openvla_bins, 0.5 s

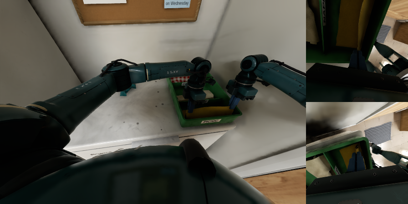R 392 20 528, 3 81 59, 9 58 -81, 2. L 181 38 517, 3 81 58, 10 57 -81, 2. Base. Camera 509, 0 -66 -75

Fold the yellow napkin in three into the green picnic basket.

126 124 152 125 128 128 12 125 124 153 126 128 128 12 128 128 128
